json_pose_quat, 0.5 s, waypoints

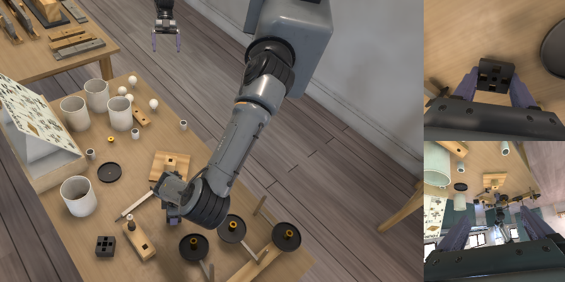R 435 -253 348, -25 74 -62, -95 -31 0, 94. L 234 357 39, 0 0 -100, -28 96 0, 58. Base. Camera 128 859 1145, 2 -63 -77, -98 -18 12
{"right": {"position": [0.435, -0.253, 0.348], "rotation": [0.253, -0.729, 0.528, 0.354], "gripper": 0.094}, "left": {"position": [0.234, 0.357, 0.039], "rotation": [0.000, 0.143, -0.990, 0.001], "gripper": 0.058}, "base": [0.000, 0.000, 0.000]}

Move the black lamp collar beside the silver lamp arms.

{"left": {"position": [0.161, 0.330, 0.031], "rotation": [0.002, 0.143, -0.990, 0.001], "gripper": 0.048}}
